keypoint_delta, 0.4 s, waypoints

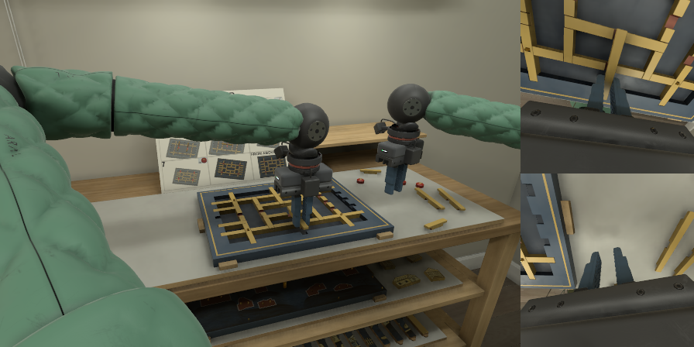R 332 345 725, 0 100 0, 86 0 51, 21. L 87 364 605, 0 100 -1, 96 1 28, 11. Base. Camera 416, 0 39 92, 100 1 0

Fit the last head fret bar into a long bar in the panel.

R605505508494501514504501487 L499499500491500496512500503 B500500499
